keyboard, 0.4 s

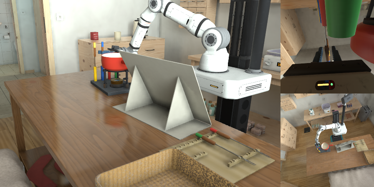R -229 260 1581, -77 -11 -62, 63 0 -78, 30. Base. Camera 449, 0 31 95, 100 -1 0

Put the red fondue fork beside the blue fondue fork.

> d22 r15 w12 q3 l1
